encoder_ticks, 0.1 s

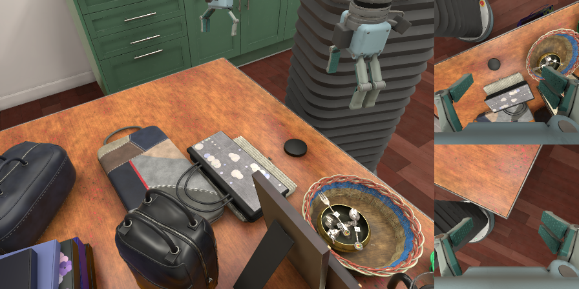R joints 26 12 88 28 -106 140, 449 -222 100, 13 26 -96, 71 -70 -10, 120. L joints -4 87 122 85 -88 32, 284 402 235, 0 0 -100, 0 100 0, 120. Torso joints 376. Camera 616 877 597, -9 -71 -70, -99 16 -5
2342,2189,3050,2366,843,3643,120,2003,3033,3435,3016,1041,2410,120,376

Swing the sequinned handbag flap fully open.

2346,2189,3057,2367,834,3648,120,2034,3008,3436,3011,1002,2410,120,353
